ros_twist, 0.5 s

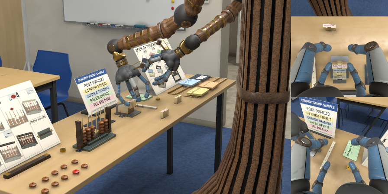R 422 -341 163, 78 -1 -63, -46 -69 -55, 105, tips 0 -62 178, 63 0 178, 0 63 179, -62 0 179. L 474 -129 87, -40 18 -90, -29 91 31, 80, tips 0 50 178, 49 0 178, 1 -50 179, -51 1 178. Base. Camera 189 2066 772, 10 -95 -29, -99 -11 -1

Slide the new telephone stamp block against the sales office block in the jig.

right_twist: {linear: {x: 0.000, y: 0.000, z: 0.000}, angular: {x: 0.00, y: 0.00, z: 0.00}}
right_gripper: {position: 0.106}
right_thumb: {thumb_x: 0.000, thumb_y: 0.000, thumb_z: 0.000}
right_index: {index_x: 0.000, index_y: 0.000, index_z: 0.000}
right_middle: {middle_x: 0.000, middle_y: 0.000, middle_z: 0.000}
right_ring: {ring_x: 0.000, ring_y: 0.000, ring_z: 0.000}
left_twist: {linear: {x: 0.000, y: 0.000, z: -0.022}, angular: {x: 0.00, y: 0.00, z: 0.00}}
left_gripper: {position: 0.079}
left_thumb: {thumb_x: 0.000, thumb_y: 0.000, thumb_z: 0.000}
left_index: {index_x: 0.000, index_y: 0.000, index_z: 0.000}
left_middle: {middle_x: 0.000, middle_y: 0.000, middle_z: 0.000}
left_ring: {ring_x: 0.000, ring_y: 0.000, ring_z: 0.000}
cmd_vel: {linear: {x: 0.000, y: 0.000}, angular: {z: 0.000}}
